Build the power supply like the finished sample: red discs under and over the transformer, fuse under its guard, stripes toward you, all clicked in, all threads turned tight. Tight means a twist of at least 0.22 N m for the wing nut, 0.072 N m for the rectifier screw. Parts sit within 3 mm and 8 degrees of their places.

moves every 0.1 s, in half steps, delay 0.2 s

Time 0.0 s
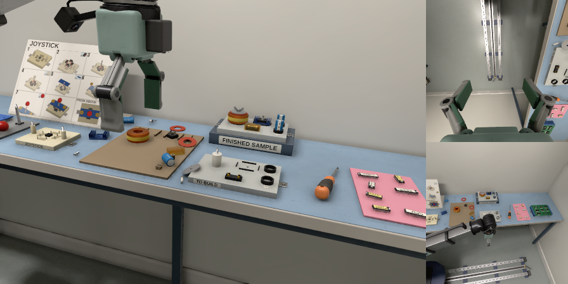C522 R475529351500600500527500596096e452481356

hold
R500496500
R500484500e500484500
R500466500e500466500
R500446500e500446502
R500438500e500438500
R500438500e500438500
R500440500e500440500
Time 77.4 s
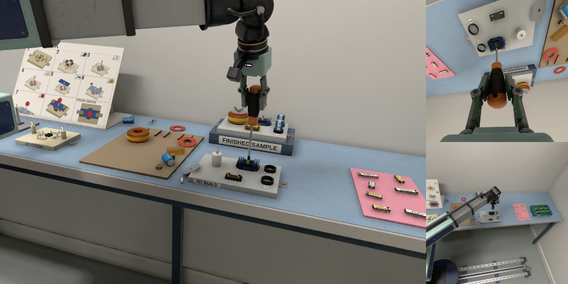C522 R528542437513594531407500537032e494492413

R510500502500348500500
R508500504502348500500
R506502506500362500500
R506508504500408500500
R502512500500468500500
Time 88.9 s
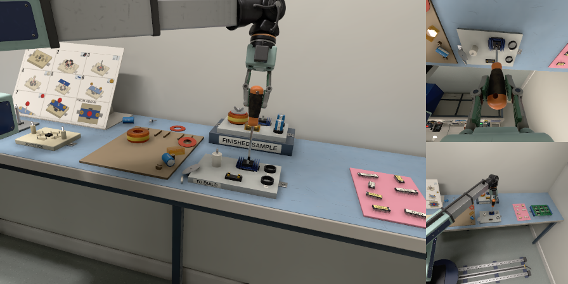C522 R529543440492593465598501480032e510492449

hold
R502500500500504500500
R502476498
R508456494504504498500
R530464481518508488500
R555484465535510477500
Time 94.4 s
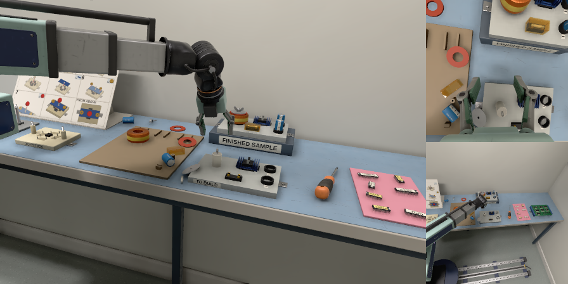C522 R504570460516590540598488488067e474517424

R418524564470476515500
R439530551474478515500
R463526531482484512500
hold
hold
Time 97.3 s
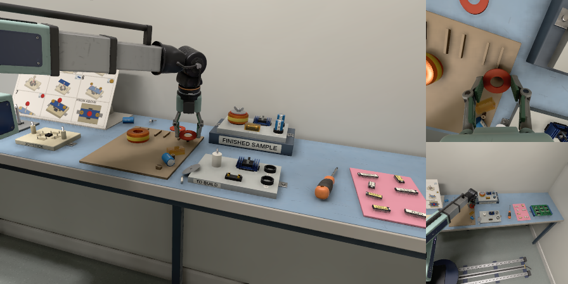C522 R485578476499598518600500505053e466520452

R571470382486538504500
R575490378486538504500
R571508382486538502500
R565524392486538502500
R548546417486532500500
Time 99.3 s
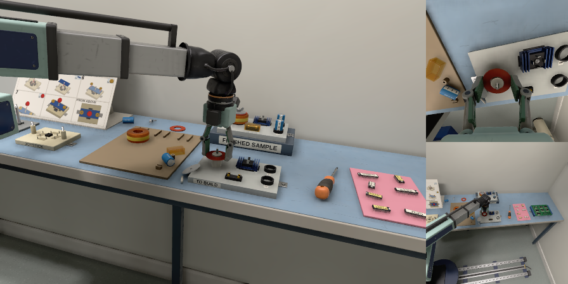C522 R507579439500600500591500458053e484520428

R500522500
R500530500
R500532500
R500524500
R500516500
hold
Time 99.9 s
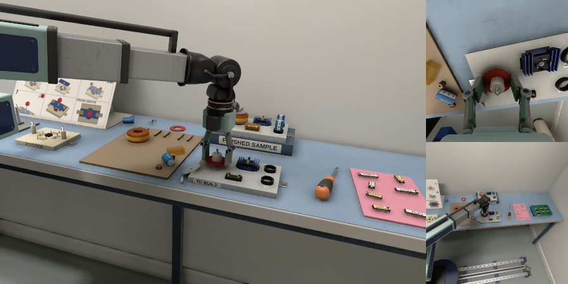C522 R507583439500600500591500458053e484523428

hold
hold
R500500500500500500511
hold
hold
hold
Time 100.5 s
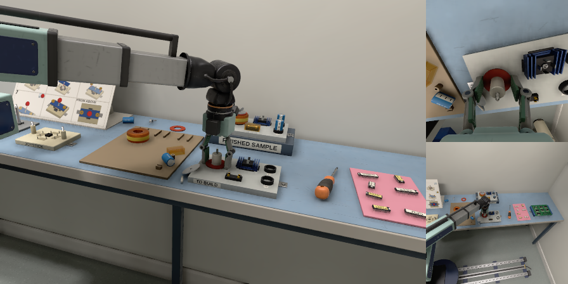C522 R507585439500600500591500458053e484525428

hold
hold
R500472500
R498442502
R482414514500496500500
R461408527500494500500
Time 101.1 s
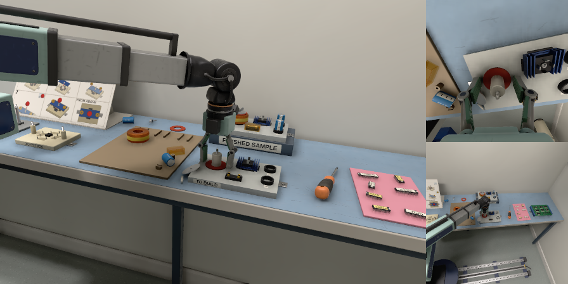C522 R507583439500600500591500458064e484525428

R433420546500492500500
R411440560500494500500
R394462569500494500500
R390476573500494500515
R388488575500492500500
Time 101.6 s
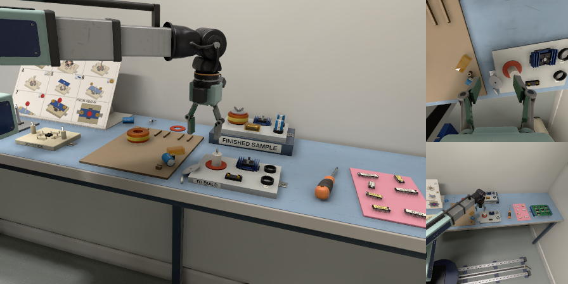C522 R495566447500600500592500461064e475510433

R388494575500492502500
R388498575500492502500
R388500575500494502500
R388506575502494500500
R388512575502494500500
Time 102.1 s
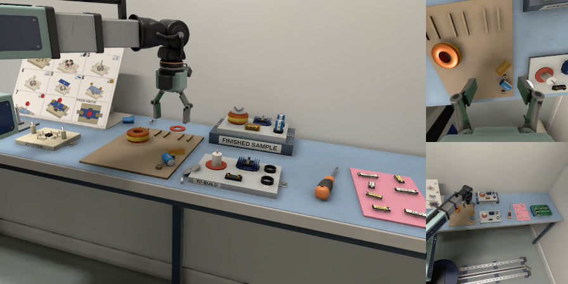C522 R471564463500600500594500466079e454507446

R394520571502492500500
R404528564500492502500
R429542548500494502500
R451550533500496502500
R476540517
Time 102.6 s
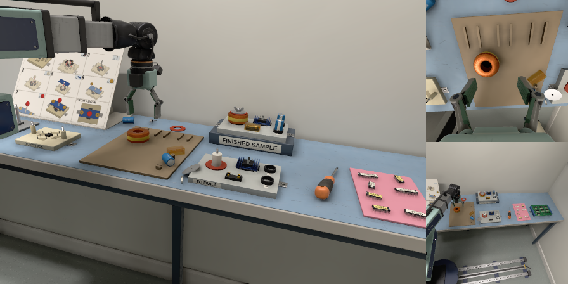C522 R449568478501600500596499471079e433510458

R490522508502498500500
hold
hold
hold
R500520500
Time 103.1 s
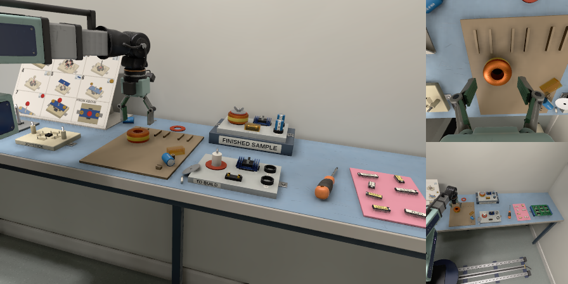C522 R444574481500600500596500473079e428515462

R500540500
R500558500
R502558500
R500546498
R502530500
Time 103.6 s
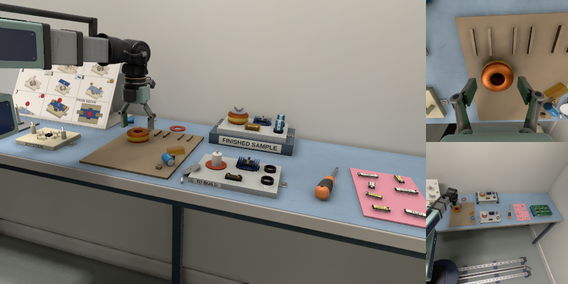C522 R444581481500600500596500473079e428520462

R500516500
hold
hold
hold
R500500500498500500460
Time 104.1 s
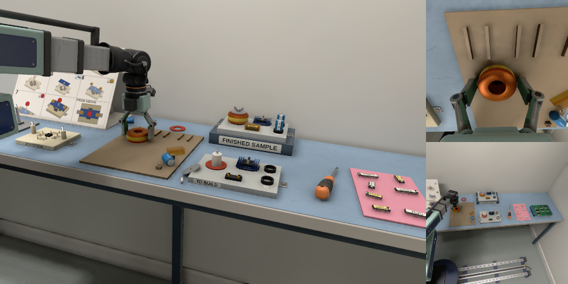C522 R444586481500600501596500473080e429525462

R500500500498500500460
R500500500500500500460
R500498500500500500460
R500500500500500502490
R500500500500500502490
R500500500500500500490
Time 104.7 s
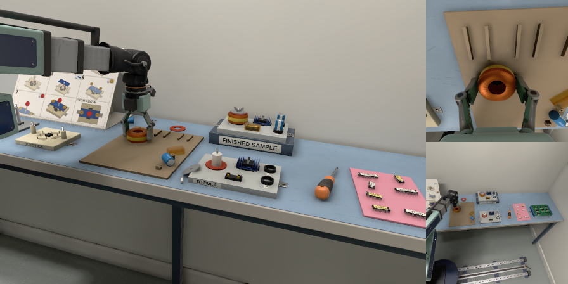C522 R444586481501600500596499473070e429525462

hold
hold
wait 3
R502466498
R508434494500502500500
R531404479500506500500
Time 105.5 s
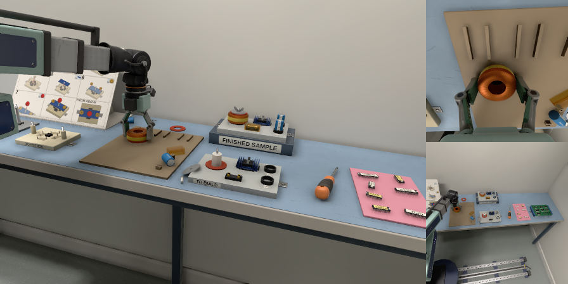C522 R444586481500600500596500473070e429525462

R557398459500510500500
R587416440500512500500
R608438427500514500500
R618462419500514500500
R622476417500512500500
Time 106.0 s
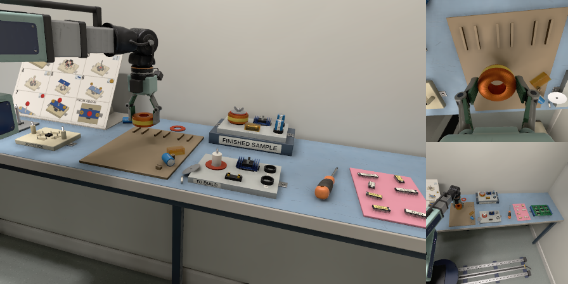C522 R453569476500600500595500469070e435512457

R624486415500512500500
R624492413498512500500
R626498413498512498500
R624502415498512498500
R620512419500512498500
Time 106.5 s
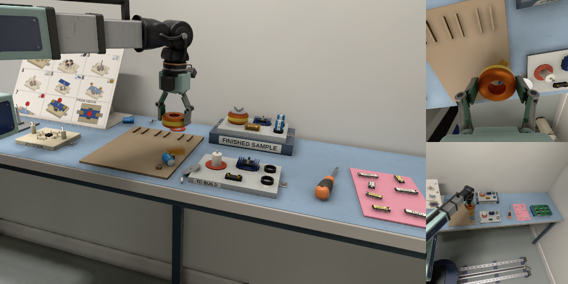C522 R478564458499600500591501460070e458507443

R610522425500514500500
R587538440500512500500
R559548459498512498500
R531538479
R512520492
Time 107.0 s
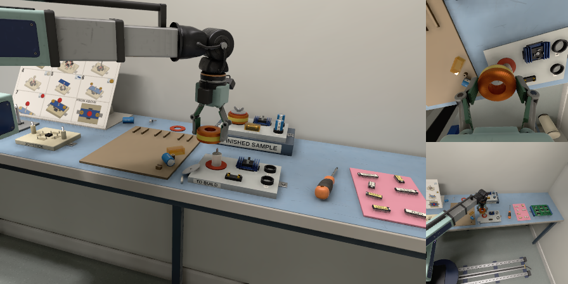C522 R501567442500600500588500452070e481511430

R502504498500500500500
R500498500
hold
hold
R498502500
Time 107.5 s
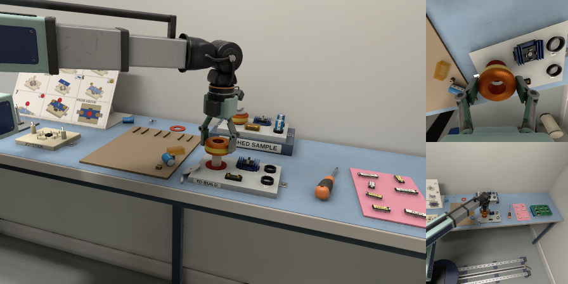C522 R507574438500600500586500449070e484515428

R498508502502500498500
R498516502
R498520500
R498516500
hold
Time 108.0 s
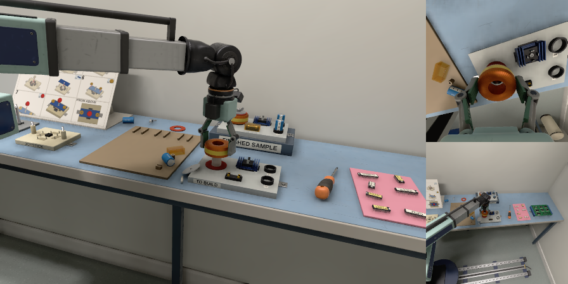C522 R507576438501600500586499449070e484516428

hold
hold
R500506500
R500516500
R500524500
R500526500
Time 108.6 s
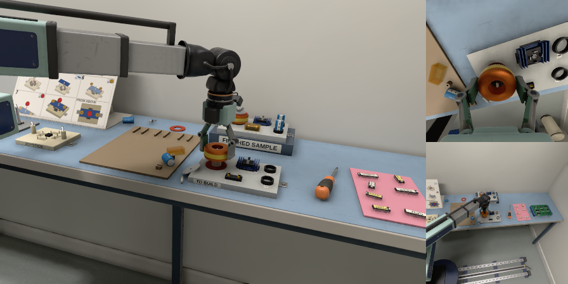C522 R507578438501600500586499449070e483519428

R500520500
R500514500
hold
hold
hold
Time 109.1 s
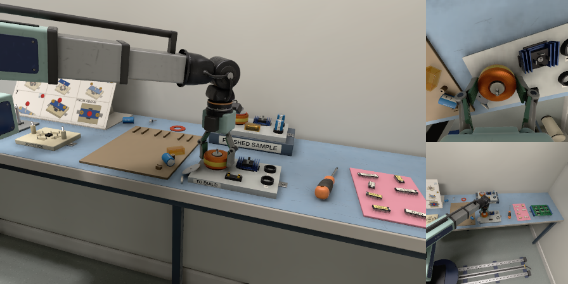C522 R507583438501600500586499449070e483523428

R500500500500500500510
R500500500500500500507
hold
hold
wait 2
R498470506
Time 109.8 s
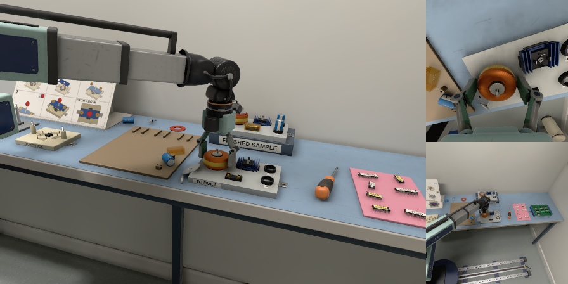C522 R507583438501600500586499449077e484524428

R492442516504500498500
R475432551510498494500
R454446587516496492500
R439468619516494492500
R433482632516494492500
R431490636516496492500
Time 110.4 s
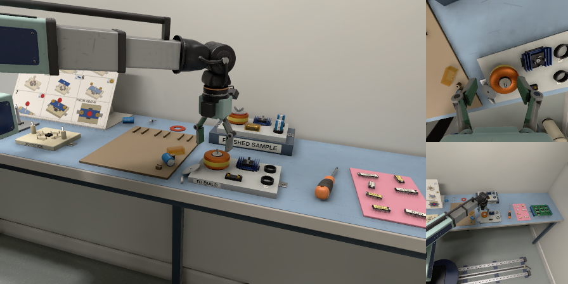C522 R503574445503600505586500449077e479516432

R431494636516496492489
R431498636516496494500
R433500636516496494500
R433504636516496492500
R433506636516496492500
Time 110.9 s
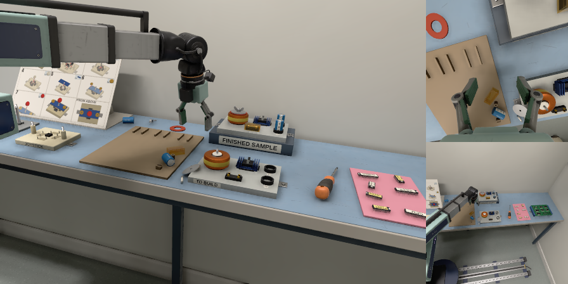C522 R489571474509598516588500453072e464514450

R435510632516496492500
R441514625516496492500
R455526607516496492500
R470532585514496492500
R485526552
